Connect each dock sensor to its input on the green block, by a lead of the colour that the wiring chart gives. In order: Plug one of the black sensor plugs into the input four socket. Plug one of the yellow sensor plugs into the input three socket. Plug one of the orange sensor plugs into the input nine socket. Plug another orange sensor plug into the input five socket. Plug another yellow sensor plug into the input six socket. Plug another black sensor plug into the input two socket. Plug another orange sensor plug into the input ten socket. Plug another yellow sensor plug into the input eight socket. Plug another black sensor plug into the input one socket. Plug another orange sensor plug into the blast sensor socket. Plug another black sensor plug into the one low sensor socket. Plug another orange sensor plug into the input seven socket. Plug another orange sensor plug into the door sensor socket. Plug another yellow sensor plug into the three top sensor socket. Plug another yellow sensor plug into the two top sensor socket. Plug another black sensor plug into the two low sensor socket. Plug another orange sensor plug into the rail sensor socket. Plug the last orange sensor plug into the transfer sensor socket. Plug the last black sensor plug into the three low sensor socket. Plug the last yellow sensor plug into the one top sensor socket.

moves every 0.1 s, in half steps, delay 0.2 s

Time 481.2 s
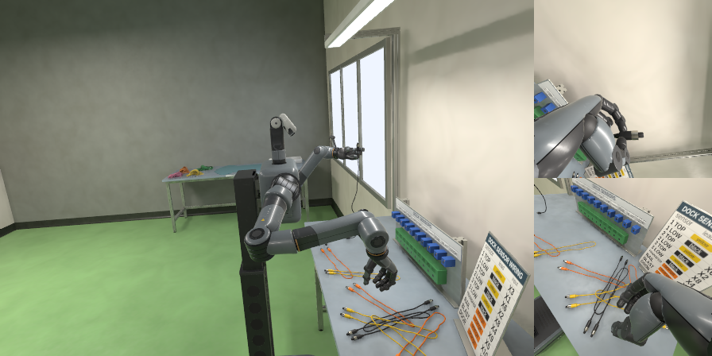C512 R574652503462591518589532531024t517526624i525567625m506567625r486567621e485610503 L617572685520477405407465489000t515466607i525444609m506455564r486458556e515635732

L539608432515496529500
L532612435517492529500
L524614435519490527500
L518614435519486527500
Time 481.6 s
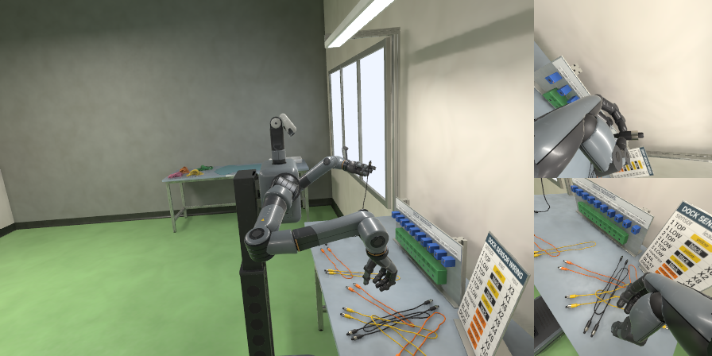C512 R574652503462591518589532531024t517526624i525567625m506567625r486567621e485610503 L626595668523489403416448486000t515466607i525444609m506455564r486458556e517632735

L512616438521482531500
L506616440521480533500
L500620444521476537500
L496622452524472541500
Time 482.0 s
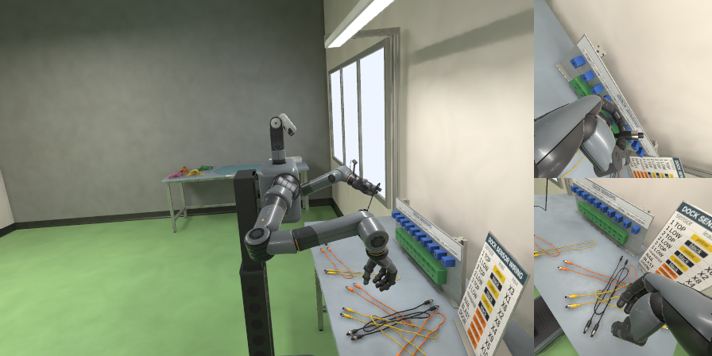C512 R574652503462591518589532531024t517526624i525567625m506567625r486567621e485610503 L629621654533509406431434470000t515466607i525444609m506455564r486458556e522633734

L495622464526470543500
L493626474528470545500
L497626484532470547500
L506624492536468547500e555534424
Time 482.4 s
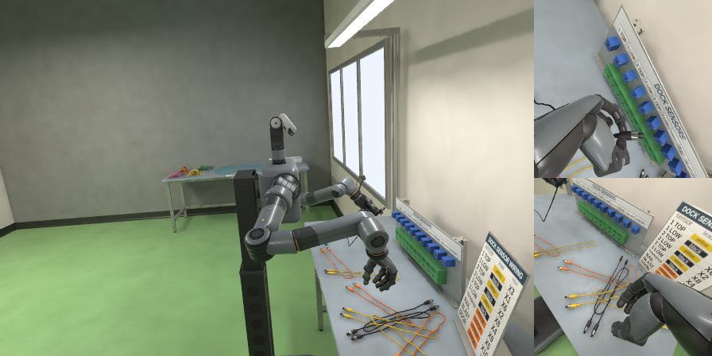C512 R574652503462591518589532531024t517526624i525567625m506567625r486567621e485610503 L629649645544537418462425446000t515466607i525444609m506455564r486458556e530641724

L520622495538466543500
L532618497538466541500
L548606502535470535500
L560590504529474529500
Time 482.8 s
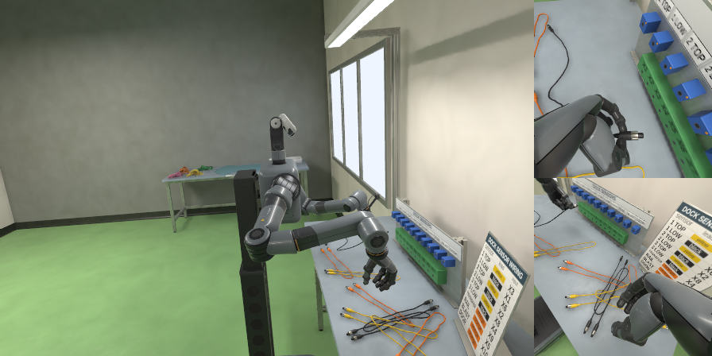C512 R574652503462591518589532531024t517526624i525567625m506567625r486567621e485610503 L631677644544570443502436423000t515466607i525445609m506455564r486458556e542647709

L562564504519480517500e570476437
L558540502510486510500e556474454
L548522500506492504500
L538510501
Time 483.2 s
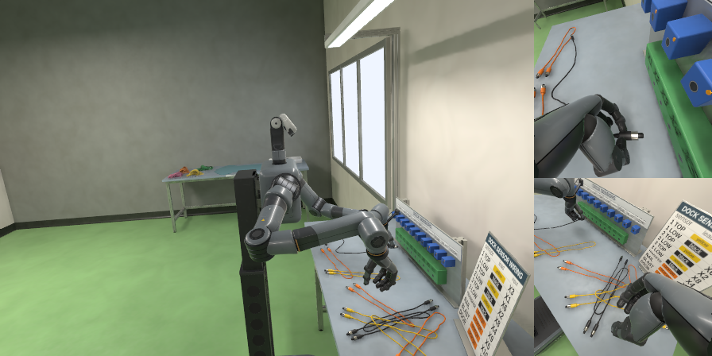C512 R574652503462591518589532531024t517526624i525567625m506567625r486567621e485610503 L643695645537586465526454415000t515466607i525445609m506455564r486458556e558645693

L520502501
Lt504489496i499511494
L500500500t504490496i499509495
Lt503494498i499506497m500500499r500499500
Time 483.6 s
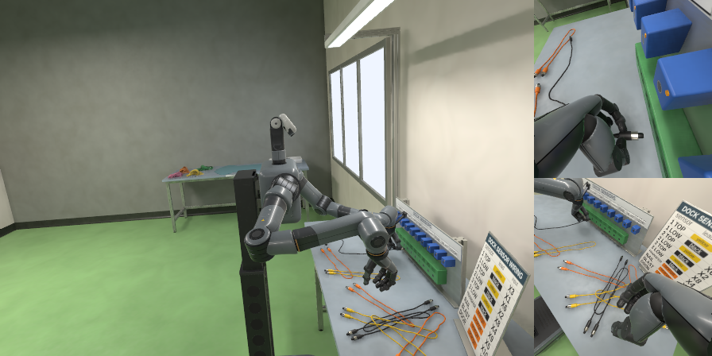C512 R574652503462591518589532531024t517526624i525567625m506567625r486567621e485610503 L650697646537587468529457415000t515466607i525445609m506455564r486458556e565641687

L500500500
hold
hold
hold
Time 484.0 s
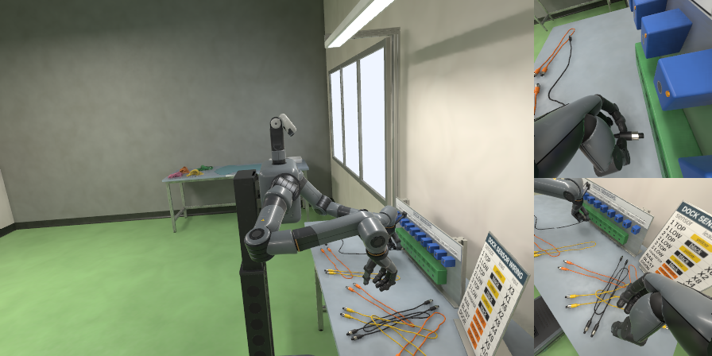C512 R574652503462591518589532531024t517526624i525567625m506567625r486567621e485610503 L650697646537587468529456415001t515467608i525444610m506455563r486457556e564641687

hold
hold
hold
L508500502500492504500
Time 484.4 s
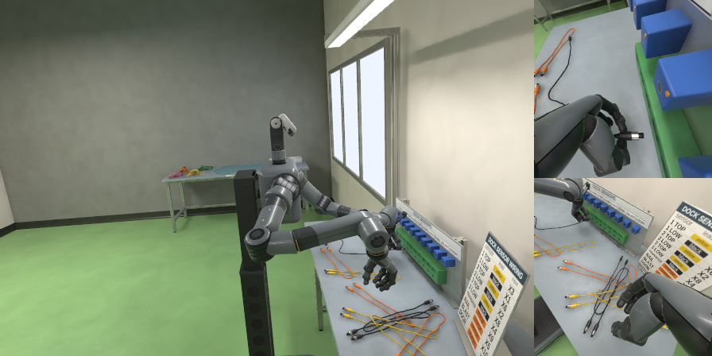C512 R574652503462591518589532531024t517526624i525567625m506567625r486567621e485610503 L650697646537587468529456415001t515467608i525444610m506455563r486457556e564641687

L516500501500484506500
L518500501500488504500
L516500501
L514498499
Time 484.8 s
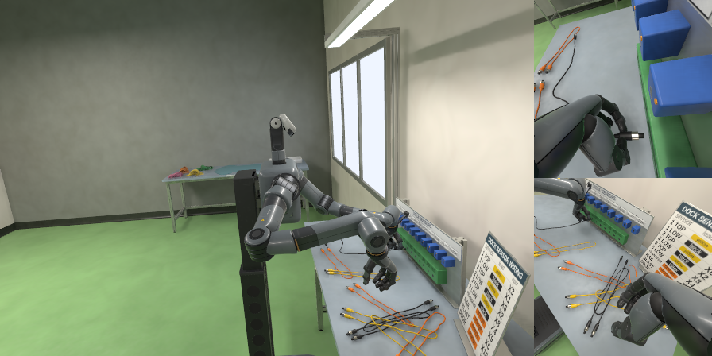C512 R574652503462591518589532531024t517526624i525567625m506567625r486567621e485610503 L652697646537588470536457417001t515467608i525444610m506455563r486457556e566640684

L512500500
hold
L506498500t503492497i499507496m500500501
Lt503491496i499509495
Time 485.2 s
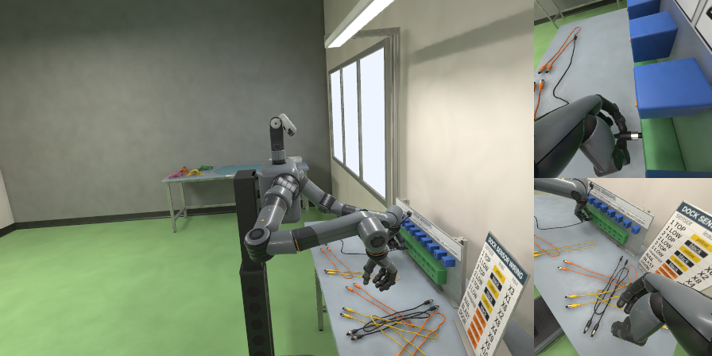C512 R574652503462591518589532531024t517526624i525567625m506567625r486567621e485610503 L654697646537588471536457417001t515467608i525444610m506455563r486457556e569638682

Lt503490495i499510494
Lt504489495i499511493
L504500500500500498500t505486493i499514491r500501500
L504500498500500494500t506479488i498520485r500501501
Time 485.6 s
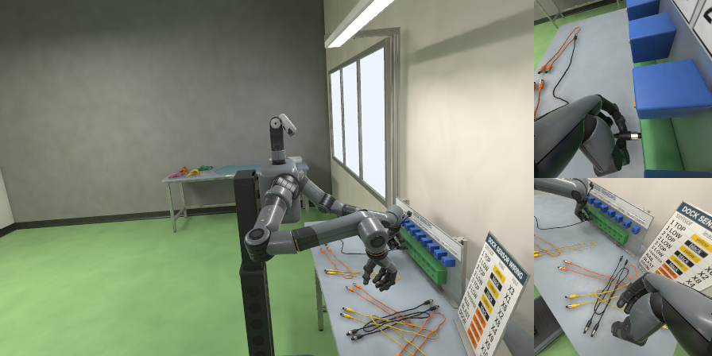C512 R574652503462591518589532531024t517526624i525567625m506567625r486567621e485610503 L655697646537588471536457417000t514466607i525444609m506455564r486457556e569638682

L506498496500500490500t506478487
L510496496500500488500t506478487i498521484e488510496
L512494494499500486500r500500499e486512493
L516492491499502484500
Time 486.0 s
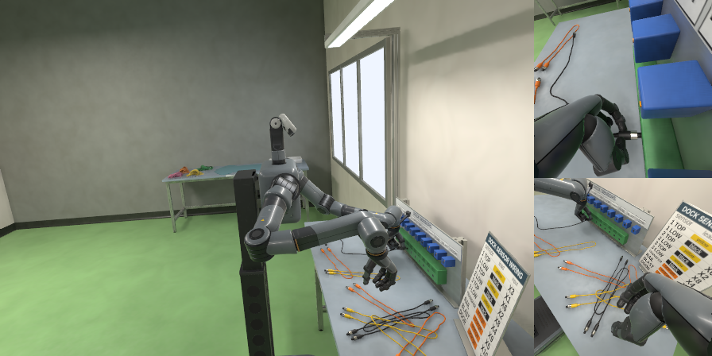C512 R574652503462591518589532531024t517526624i525567625m506567625r486567621e485610503 L655697646541586471535456417000t514465607i525444609m506455564r486458557e568639683

R500502498 L520492489499502482500
L520492489
L520492489
L518492489500502496500
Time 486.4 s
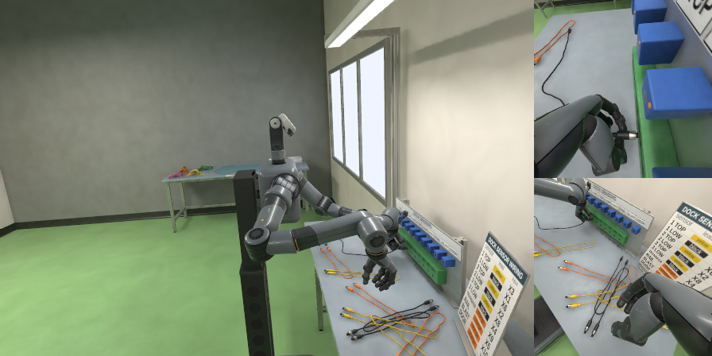C512 R574652503462591518589532531024t517526624i525567625m506567625r486567621e485610503 L656697646549582471531452418000t512463606i525443610m506455564r486458556e565641683

hold
hold
L510490492
hold
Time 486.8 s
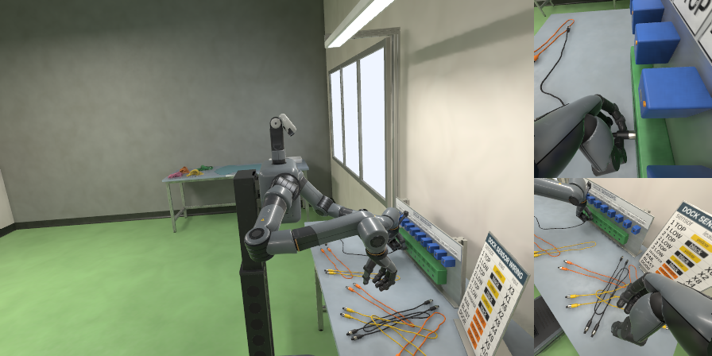C512 R574652503462591518589532531024t517526624i525567625m506567625r486567621e485610503 L658697646550582471530452418000t512463606i525443610m506455564r486458556e565641682

hold
L506496496t509480489i498523483
L502500498t508486493i499516488m500501502r500500502
L502500500t505499499i500502496m500502507r500501505
R502500500 L500500500t503509502i501492499m500501507r500504507
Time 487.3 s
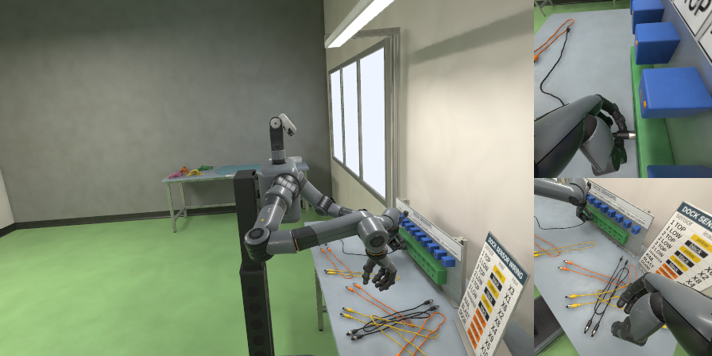C512 R574652503462591518589532531024t517526624i525567625m506567625r486567621e485610503 L658697646550581471530452418000t512463606i525443610m506455564r486458556e565641682

L490492502t503510501i501491499m500500506r500502508e486512503
L476484505t504510501i501491500m500500505r500500508e472522503
L462472505500504500500t502504500i500496500m500500504e466524511
R500500502 L456464506502508500500r500499501e463524513
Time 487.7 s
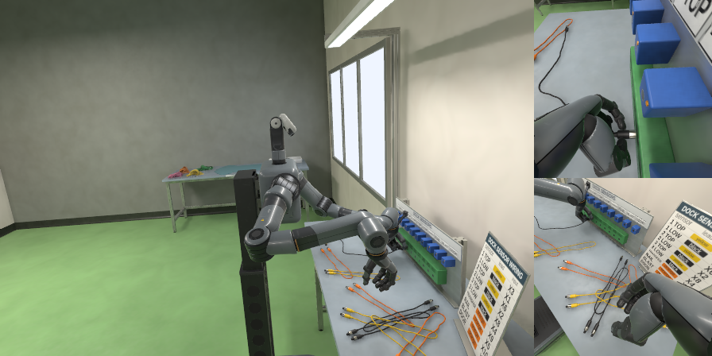C512 R574652503462591518589532531024t517526624i525567625m506567625r486567621e485610503 L657697645551581470529452417007t515470607i525437609m506456571r487461563e564642683

L460472506502522500500i500501500r500500499e459524516
R500500500 L466486501504538500500t500499500
L464492503506550500500
L458494504506558500500
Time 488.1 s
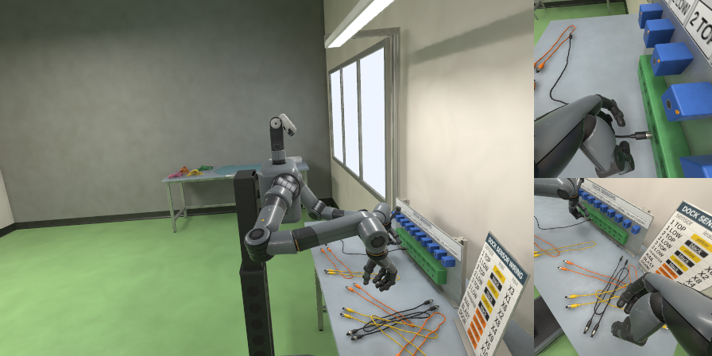C512 R574652503462591518589532531024t517526624i525567625m506567625r486567621e485610503 L648690646548581467522452415013t518474607i526433609m506456575r487460567e555648686

L452496502504564500500e465498569
R498498500 L452498498504564498500e469492569
L454498494506564498500e472488563
L454498492506564498500e476484559
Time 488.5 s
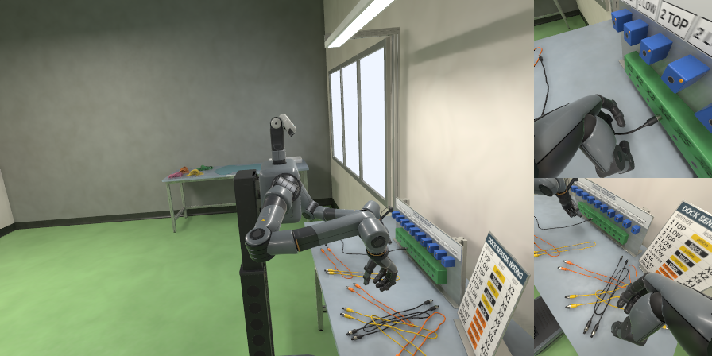C512 R574652503461591518589532531024t517526624i525567625m506567625r486567621e485610503 L639689646531583453484456412012t518473607i526434609m506456575r487460567e547649698

L456498490504564498500e478480557
L456500488504564498500e482478553
L455500486504564496500e486476549
L453500486502564496500e490474546
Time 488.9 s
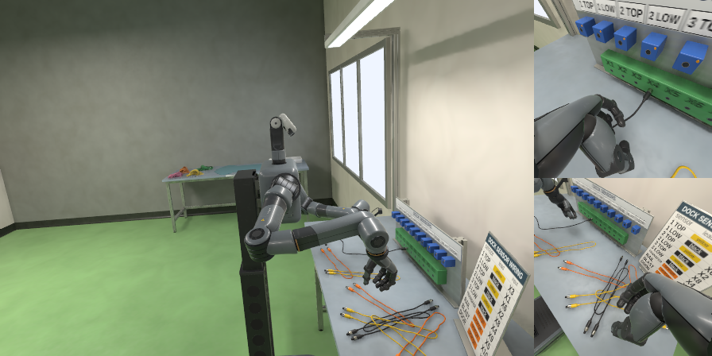C512 R574652503461591518589532531024t517526624i525567625m506567625r486567621e485610503 L628689644508584447444460428012t518473607i526434609m506456575r487460567e542646711

L453500484502564496500e496470542
R500500500 L455498482502564496500
L457498482500564496500
L457500482500564494500
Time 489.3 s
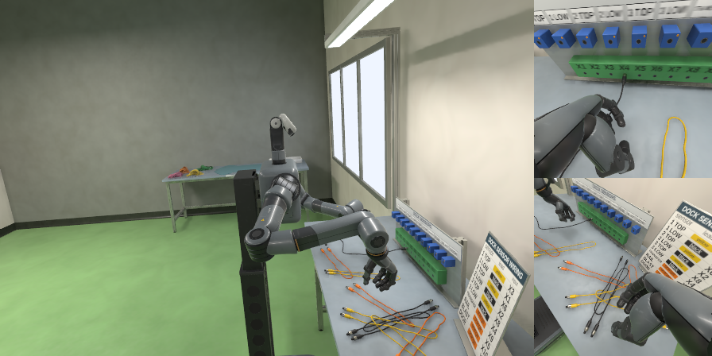C512 R574652503462591518589532531024t517526624i525567625m506567625r486567621e485610503 L617689641485586451415463462012t518473607i526434609m506456575r487460567e540640721

L455500480500564494500
L455500480498564496500
L455500480498564496500
L453502480498564496500
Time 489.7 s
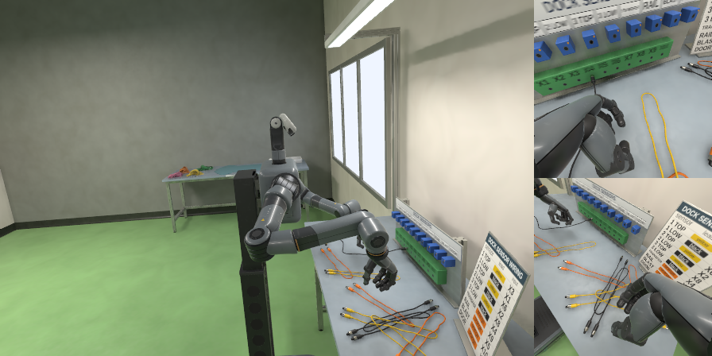C512 R574652503462591518589532531024t517526624i525567625m506567625r486567621e485610503 L606689637467587463406467507012t518473607i526434609m506456575r487460567e541634727

L453502480498564496500
L453502480496564496500
L453504480496564498500
L453506478496564498500
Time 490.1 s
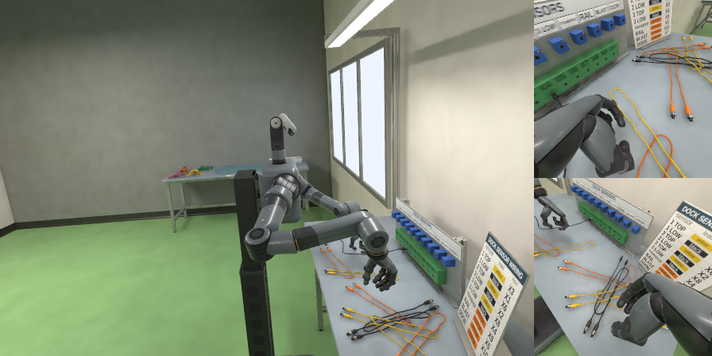C512 R574652503462591518589532531024t517526624i525567625m506567625r486567621e485610503 L595689633456588480419471551012t518473607i526434609m506456575r487460567e546628730

L455510478496564498500
L455512480496564498500
L455518480496564500500
L457524482496564500500
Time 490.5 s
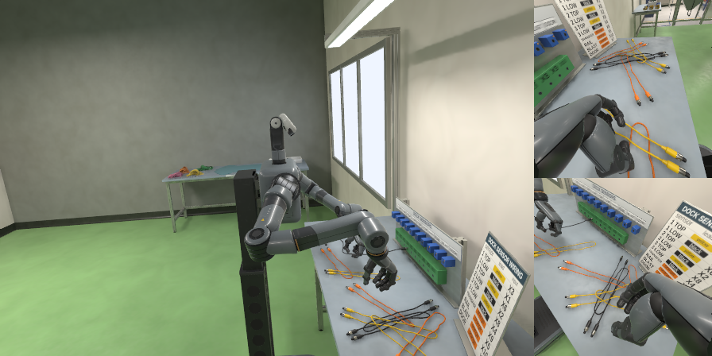C512 R574652503462591518589532531024t517526624i525567625m506567625r486567621e485610503 L585691629453588500452475584012t518473607i526434609m506456575r487460567e553626727

L467530485494560500500
L476534489496554500500
L482538491498540500500
L486536493498528502500
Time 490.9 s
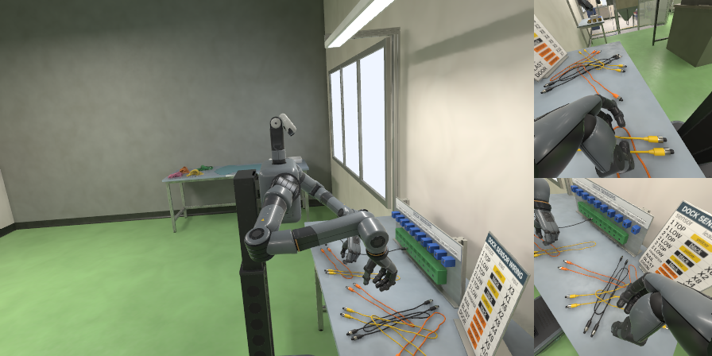C512 R574652503462591518589532531024t517526624i525567625m506567625r486567621e485610503 L576696626458589518495478598012t518473607i526434609m506456575r487460567e561627720

L492522496498516502500
L498506500
hold
hold
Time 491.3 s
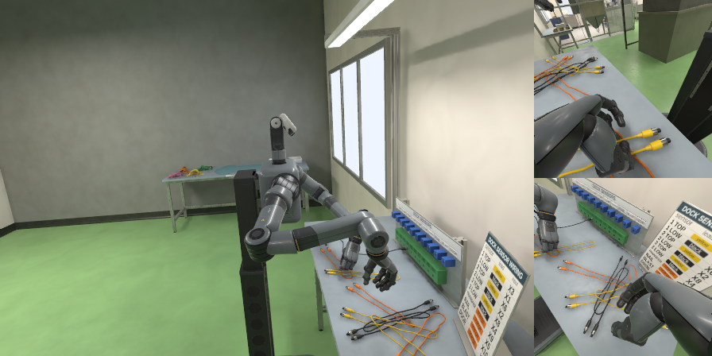C512 R574652503462591518589532531024t517526624i525567625m506567625r486567621e485610503 L573703625462589525518480596012t518473607i526434609m506456575r487460567e564630713

L470508507
L441516516
L427520521500502498500
L427520521
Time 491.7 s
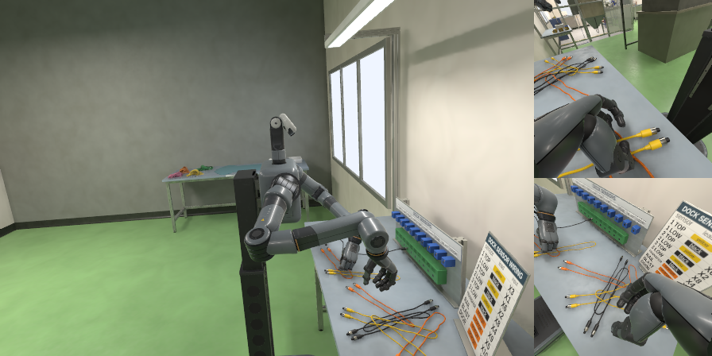C512 R574652503461591518589532531024t517526624i525567625m506567625r486567621e485610503 L571703625462589525518480596012t518473607i526434609m506456575r487460567e563630714

L427528521500502500500e469504525
L433536521
L458534512
L488526502
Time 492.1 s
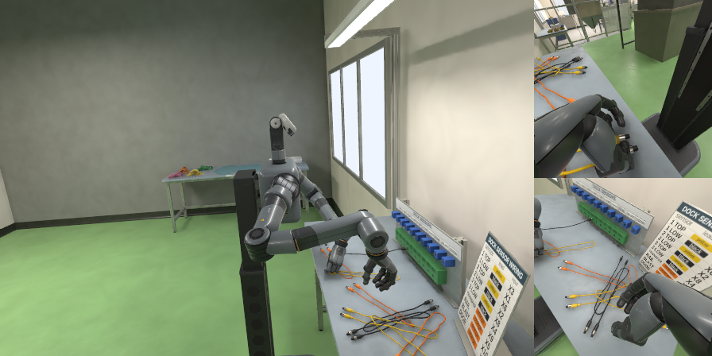C512 R574652503462591518589532531024t517526624i525567625m506567625r486567621e485610503 L555708630463589526519480596012t518473607i526434609m506456575r487460567e555632720

L510518500
L524514499
L534512497
L538512497i500500501r500500504
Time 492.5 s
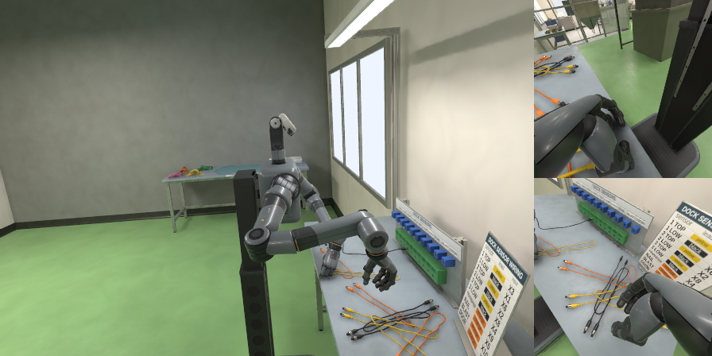C512 R574652503462591518589532531024t517526624i525567625m506567625r486567621e485610503 L550712630464590525520481596012t518473607i526434609m506456575r487460564e553633721

L538510497
L538508495i500498502r500499503
L538508493t499500500i500496503
L534508493
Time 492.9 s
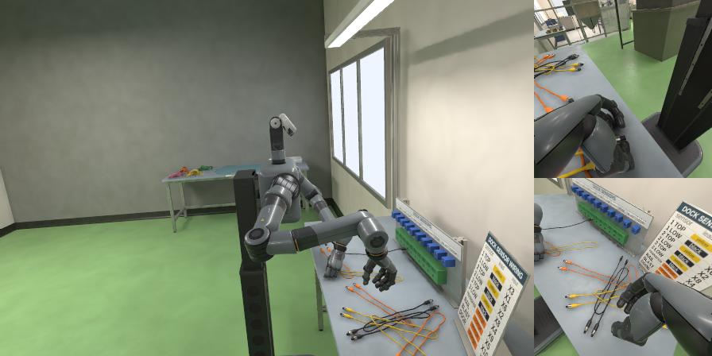C512 R574652503462591518589532531024t517526624i525567625m506567625r486567621e485610503 L556713629463589525520481596011t518474608i526437607m506456575r487460567e556633718

L524508495i500495504
Li500494504
hold
Li501493505r500500499
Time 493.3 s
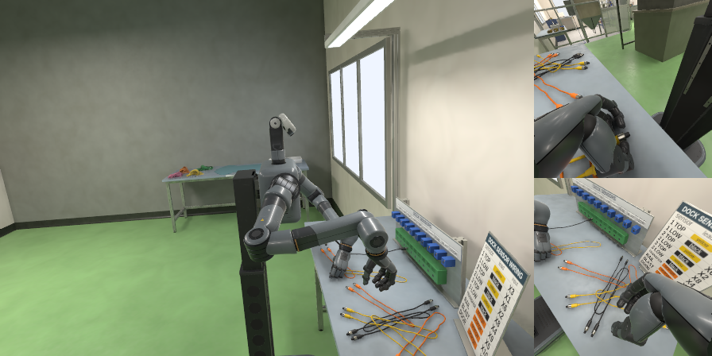C512 R574652503462591518589532531024t517526624i525567625m506567625r486567621e485610503 L562713627463589525520481596011t517474608i525437607m506456575r487459568e558634715

L508506502i501492505
L520494499r500501499
L532480497i501491505
L536470493502498500500
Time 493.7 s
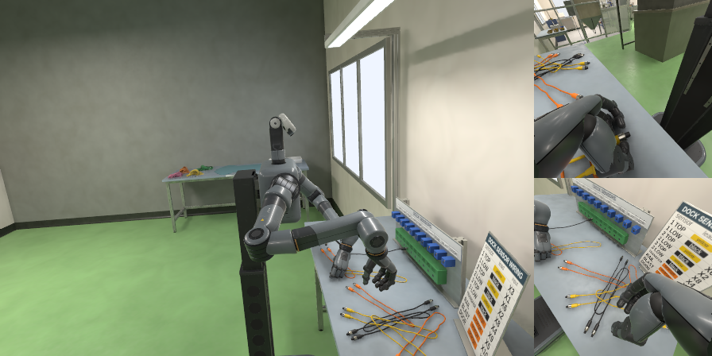C512 R574652503462591518589532531024t517526624i525567625m506567625r486567621e485610503 L562713627463589525520481596011t517473608i526436608m506456575r487459568e558634715

L536464493i500502498
L534464495500498500500i500505497
L530466495i499505497
L520480495
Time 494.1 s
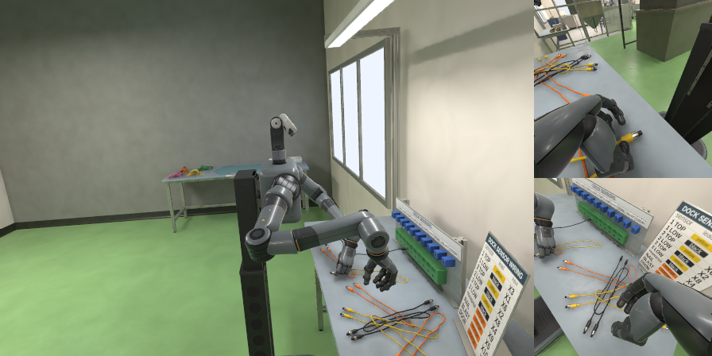C512 R574652503461591518589532531024t517526624i525567625m506567625r486567621e485610503 L569707626463589526519480596015t517474608i526429612m506456575r487460567e562631714

L508494498
hold
hold
L482514509500490500500
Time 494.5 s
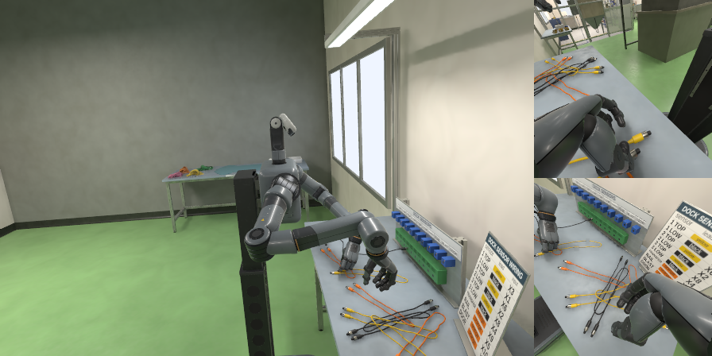C512 R574652503462591518589532531024t517526624i525567625m506567625r486567621e485610503 L573703625462589525519480596012t517474608i526433609m506456575r487460567e564630713

L469530515500480500500
L469540515500482500500
L478540511500486500500
L488534504
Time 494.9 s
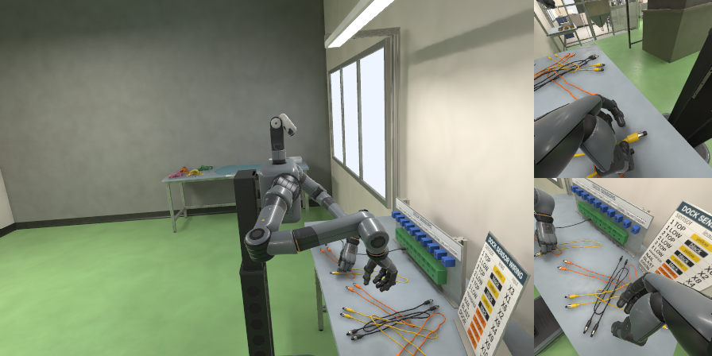C512 R574652503461591518589532531024t517526624i525567625m506567625r486567621e485610503 L570706626461589523511480597012t517474608i526434609m506456575r487460567e560631716

L496528500
hold
L500508502r500499500
L500508504
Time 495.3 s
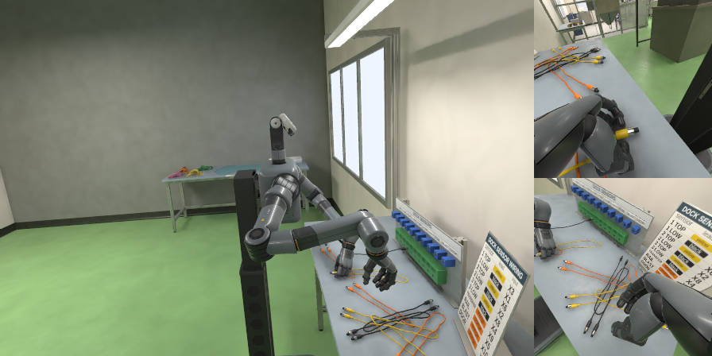C512 R574652503462591518589532531024t517526624i525567625m506567625r486567621e485610503 L567713627459589520505481598012t517474608i526435608m506456575r487460567e557633717

hold
Li500498502r500499501
Li500497502
Lr500499502
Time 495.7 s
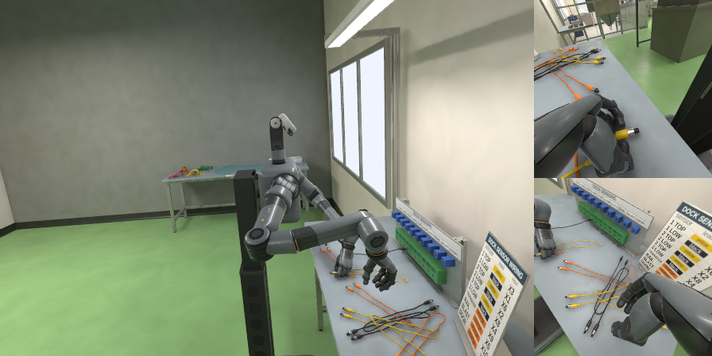C512 R574652503462591518589532531024t517526624i525567625m506567625r486567621e485610503 L567713627460589519505481598011t517473608i526435608m506456575r487460566e556633717

hold
Li500497503
Li500497503
Li500496503
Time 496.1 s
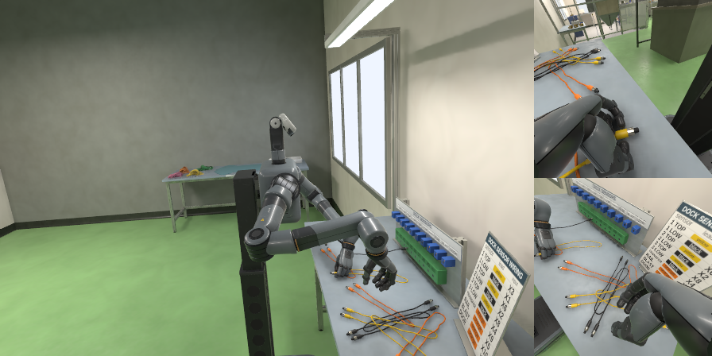C512 R574652503462591518589532531024t517526624i525567625m506567625r486567621e485610503 L567713627460590519505481598012t517474608i526435608m506456575r487460567e556633717

hold
hold
hold
Li500495503
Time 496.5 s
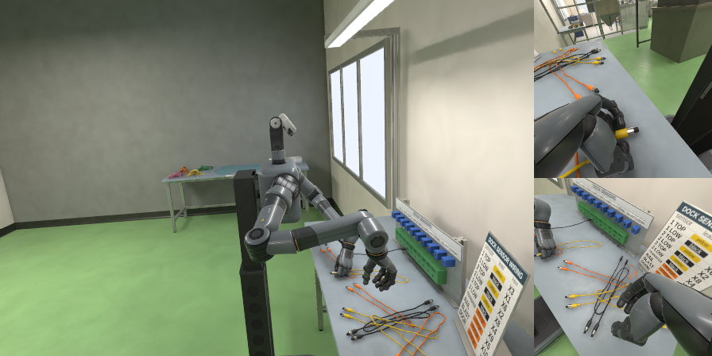C512 R574652503462591518589532531024t517526624i525567625m506567625r486567621e485610503 L567713627460590519505481598011t517474608i526435608m506456575r487460567e556633717

hold
hold
hold
Li500494503
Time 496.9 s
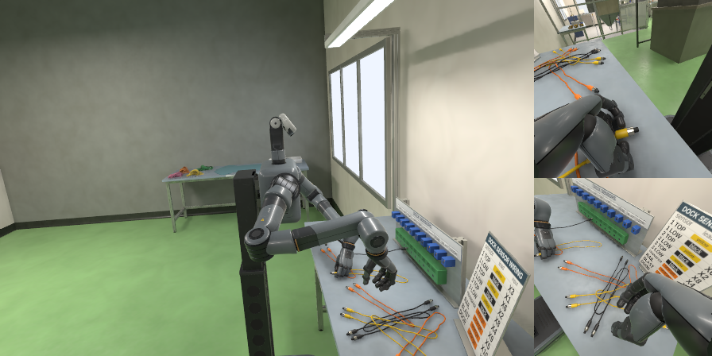C512 R574652503462591518589532531024t517526624i525567625m506567625r486567621e485610503 L567713627460590519505481598012t517474608i526435608m506456575r487460567e556633717

hold
hold
hold
hold
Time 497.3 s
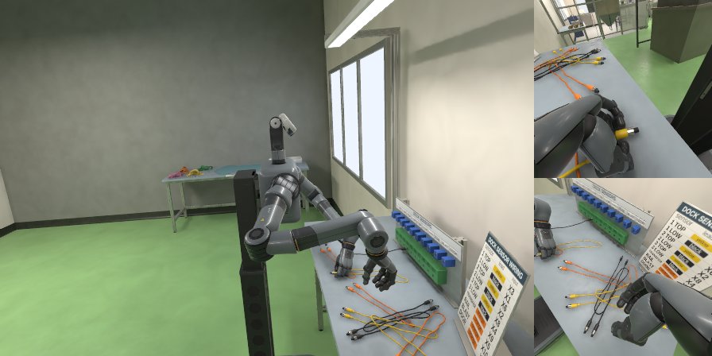C512 R574652503462591518589532531024t517526624i525567625m506567625r486567621e485610503 L567713627460590519505481598012t517474608i526435609m506456575r487459567e556633717

hold
Li500494503
hold
Lt500499500i500496503r500501500
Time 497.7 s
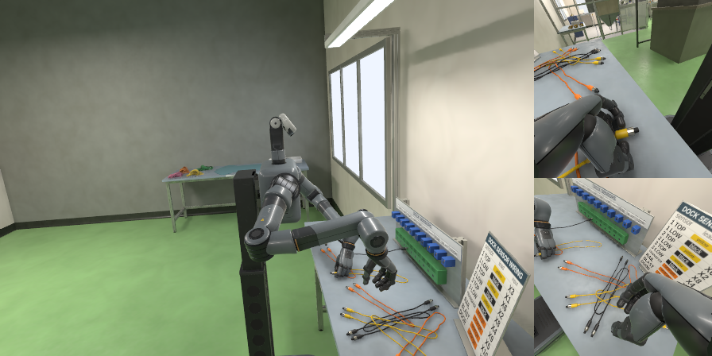C512 R574652503462591518589532531024t517526624i525567625m506567625r486567621e485610503 L567713627460590519505481598012t517474608i526435609m506456575r487459567e556633717

L498506502504502502500t500495500i499503501
L498502502504506502500i499504501
L496502502502508502500i499505500
L498504502t500498500i499505500r500499500
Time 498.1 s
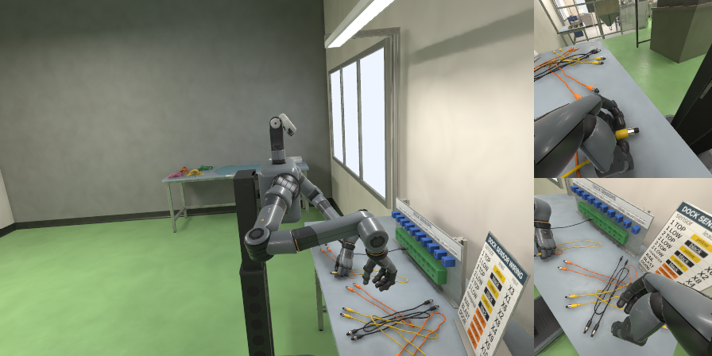C512 R574652503462591518589532531024t517526624i525567625m506567625r486567621e485610503 L567713627460589520506481598010t517472608i526435609m506456575r487460567e557633717

Li499505500
Lt500498500i499505500
Lt500500499i500501499
Lt501494497i500506497m500500498r500500498
